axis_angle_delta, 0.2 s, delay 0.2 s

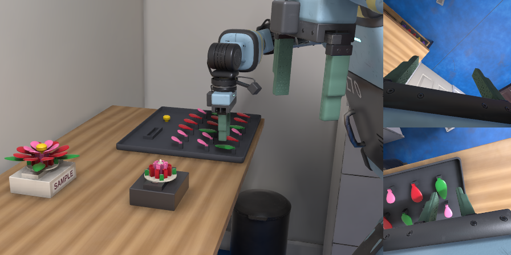R 347 -299 65, -3 2 -100, 28 96 1, 36. L 320 345 331, 1 0 -100, -25 97 0, 110. Base. Camera 475 902 470, -3 -95 -31, -100 3 2

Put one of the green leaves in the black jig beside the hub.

right position: -0.6 -1.1 -0.7; rotation: 0.24 0.97 0.03 0.5
left position: 0.0 0.0 0.0
